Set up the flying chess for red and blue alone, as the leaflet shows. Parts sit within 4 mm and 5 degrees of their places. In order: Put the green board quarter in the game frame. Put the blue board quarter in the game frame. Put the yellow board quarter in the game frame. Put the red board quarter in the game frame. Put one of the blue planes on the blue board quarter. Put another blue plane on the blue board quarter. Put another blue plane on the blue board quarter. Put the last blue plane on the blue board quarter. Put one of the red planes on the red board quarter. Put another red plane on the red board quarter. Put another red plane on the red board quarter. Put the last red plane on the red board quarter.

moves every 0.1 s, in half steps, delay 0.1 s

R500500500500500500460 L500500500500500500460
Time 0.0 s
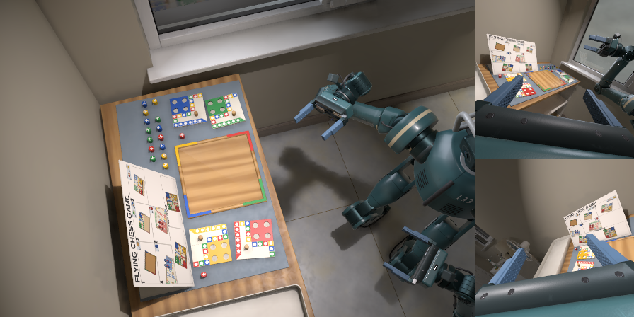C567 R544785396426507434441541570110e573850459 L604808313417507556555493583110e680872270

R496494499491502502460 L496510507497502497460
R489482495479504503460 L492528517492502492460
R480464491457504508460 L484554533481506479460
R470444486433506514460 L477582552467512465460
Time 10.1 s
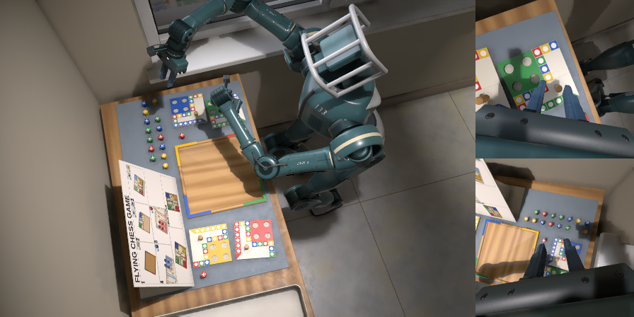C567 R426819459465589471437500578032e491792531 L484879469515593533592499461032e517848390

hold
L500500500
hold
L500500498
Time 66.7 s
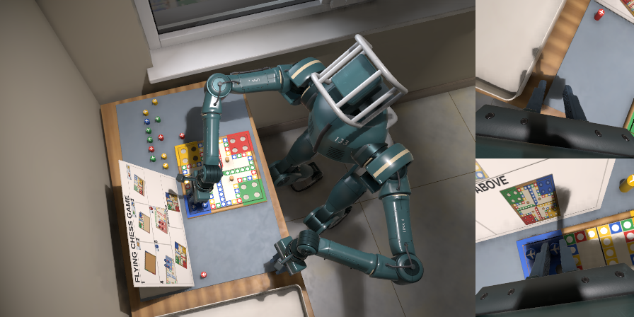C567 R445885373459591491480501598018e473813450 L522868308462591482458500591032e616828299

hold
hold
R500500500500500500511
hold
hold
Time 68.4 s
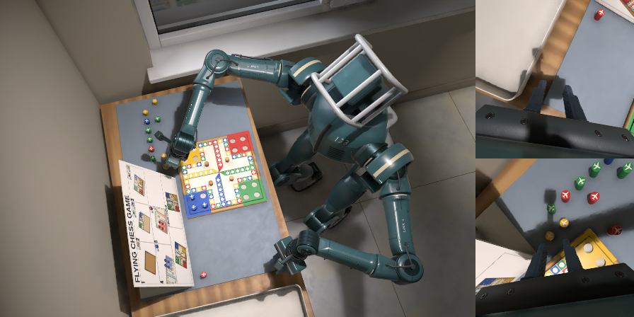C567 R420875414463592513535501594029e472810475 L522868308461591482458500591032e617828299

R430500614499548497500
R432502613499546497500
R433502612499542497500
R436506602500536500500
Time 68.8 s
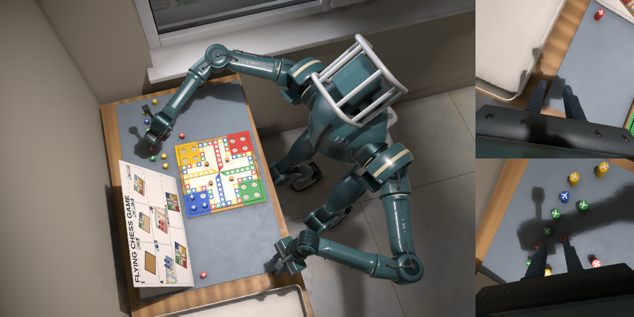C567 R405875440473593524566500575029e472813481 L522868308461591482458500591032e617827299

R446516587500528500500
R462522559500518500500
R480524528502510501500
R494518508
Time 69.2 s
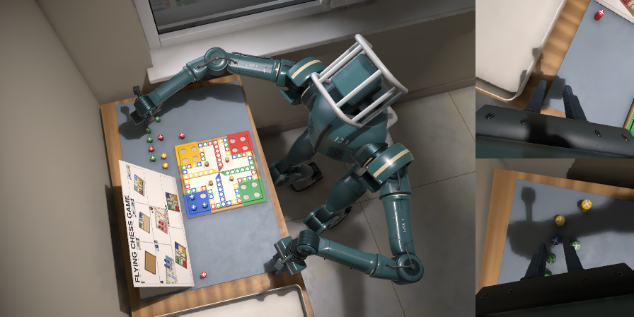C567 R395878456479594528579500562029e471817479 L522868308462591482458500591032e617827299

hold
R500502500
hold
hold
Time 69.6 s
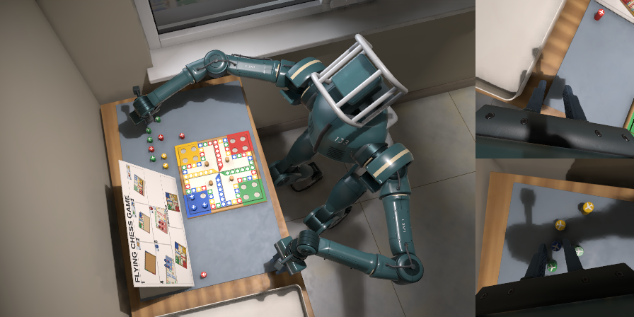C567 R394881457479593529580500560029e471818479 L522868308462591482458500591032e616827299

R500508500497500501500
R500518500
R500526500
R501528498
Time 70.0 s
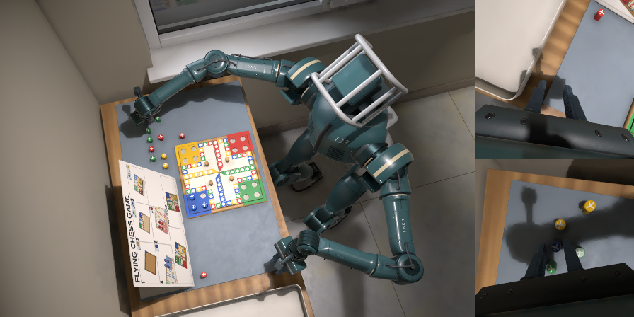C567 R394884457478594528580501560029e471820479 L522868308462591482458500591032e616827299

R501522498
R500514500
R500506500
hold
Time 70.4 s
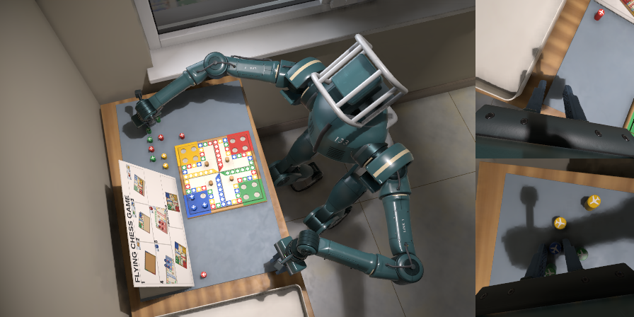C567 R394888457478594528580501560029e470821479 L522868308462591482458500591032e616827299

hold
R500500500500500500471
hold
hold
hold
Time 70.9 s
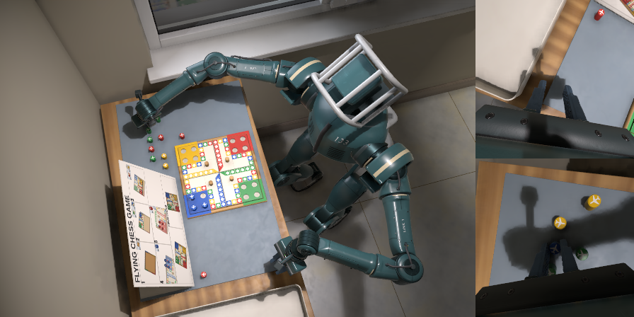C567 R394888457478594528580501560019e470821479 L522868308462591482458500591032e616827299

hold
hold
R500490500500498500500
R500474500500494500500
R508454489500480500500
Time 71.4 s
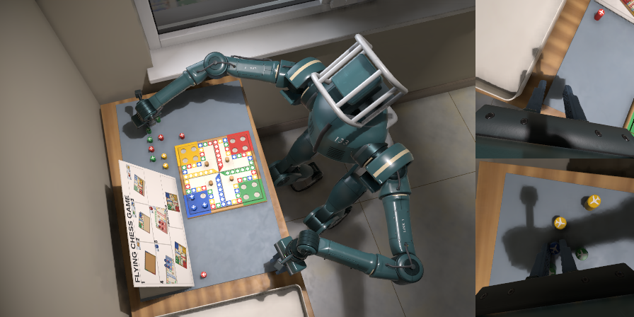C567 R394887457478594528579501561018e470821479 L522868308462591482458500591032e616827299

R524438468500456500500
R538442446500436500500e516460550
R550464432498426499500e516474547
R556484426499422497500e513488539
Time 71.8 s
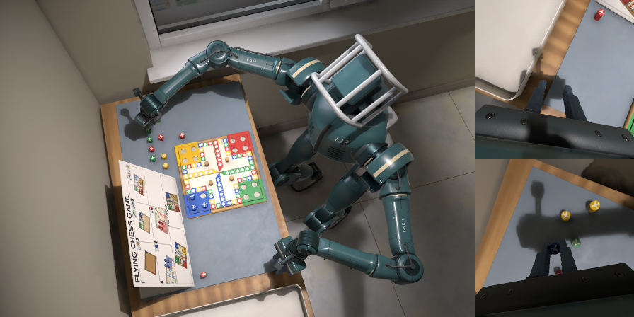C567 R400874448468593518551501586018e474813490 L522868308462591482458500591032e616827299

R554494425499418497500e511496531
R552500428500418500500e509500525
R551500430500416500500
R552500433499416497500
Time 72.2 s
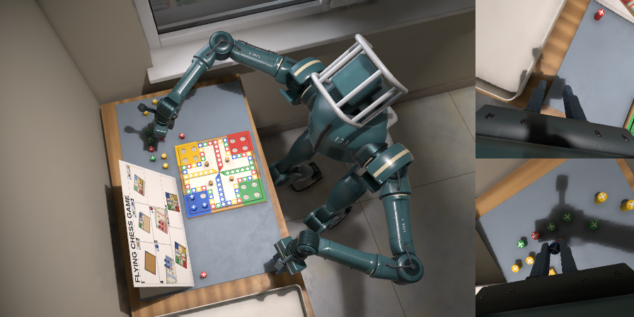C567 R411873434464593499498500600018e475812495 L522868308462591482458500591032e616827299

R552502433499416497500
R550502432498416499500
R549500433498416499500
R551500434500414500500e493502480
